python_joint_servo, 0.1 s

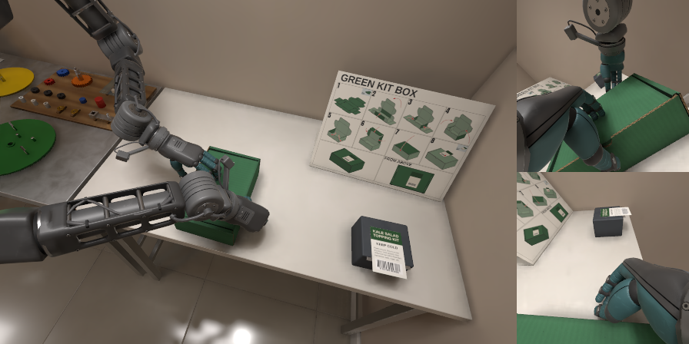R joints 46 12 -61 58 41 -43 69, 652 12 860, -9 57 -81, 94 -21 -25, 4, tips 15 37 125, 21 56 125, 4 56 125, -12 57 121. L joints 13 24 -56 106 -26 -64 67, 490 50 874, 33 0 -94, -94 3 -33, 71, tips 15 -3 125, 21 -88 125, 4 -90 125, -13 -91 122. Torso joints 458. Base. Camera 706 -321 1455, -9 60 -79, 97 24 7
right.servo_j([0.810, 0.203, -1.072, 1.005, 0.713, -0.759, 1.200])
right.gripper.move(0.004)
right.move_thumb(0.015, 0.037, 0.125)
right.move_index(0.021, 0.056, 0.125)
right.move_middle(0.004, 0.056, 0.125)
right.move_ring(-0.012, 0.057, 0.121)
left.servo_j([0.225, 0.421, -0.980, 1.846, -0.460, -1.112, 1.171])
left.gripper.move(0.071)
left.move_thumb(0.015, -0.003, 0.125)
left.move_index(0.021, -0.088, 0.125)
left.move_middle(0.004, -0.090, 0.125)
left.move_ring(-0.013, -0.091, 0.122)
torso.move(0.458)
base.move(0.000, 0.000, 0.000)

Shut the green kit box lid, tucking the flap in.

right.servo_j([0.810, 0.204, -1.072, 1.007, 0.713, -0.760, 1.201])
right.gripper.move(0.005)
left.servo_j([0.225, 0.420, -0.975, 1.851, -0.446, -1.118, 1.161])
left.gripper.move(0.070)
left.move_thumb(0.015, -0.002, 0.125)
left.move_index(0.021, -0.090, 0.126)
left.move_middle(0.004, -0.086, 0.126)
left.move_ring(-0.013, -0.092, 0.122)
